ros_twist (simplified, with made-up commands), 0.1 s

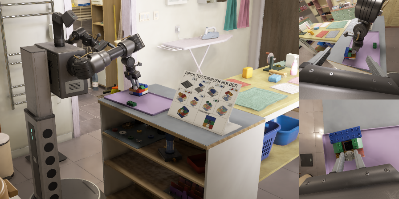R 602 6 76, 36 9 -93, 27 -96 1, 29. L 506 167 291, 49 -75 -44, -85 -32 -42, 110. Base. Camera -842 -2090 870, 56 75 -33, 80 -60 0

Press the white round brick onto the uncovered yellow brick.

right_twist: {linear: {x: 0.000, y: 0.000, z: 0.000}, angular: {x: 0.00, y: 0.00, z: 0.00}}
right_gripper: {position: 0.000}
left_twist: {linear: {x: 0.000, y: 0.000, z: 0.000}, angular: {x: 0.00, y: 0.00, z: 0.00}}
left_gripper: {position: 0.110}
cmd_vel: {linear: {x: 0.000, y: 0.000}, angular: {z: 0.00}}
